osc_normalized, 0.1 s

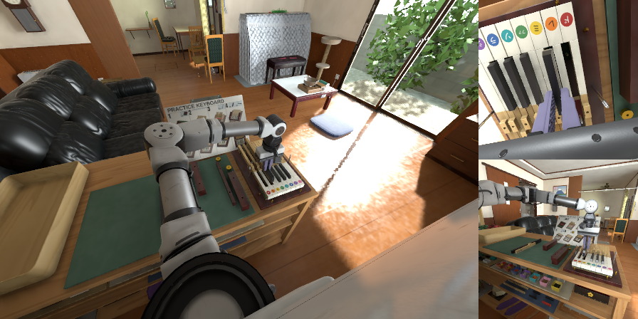R 647 -323 110, 0 0 -100, 1 100 0, 10. Base. Camera 245 -30 660, 65 -25 -72, -37 -93 0

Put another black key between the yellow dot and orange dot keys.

[0.001, -0.001, -0.004, 0.003, 0.030, 0.000, 1.00, 0.000, 0.000, 0.000]
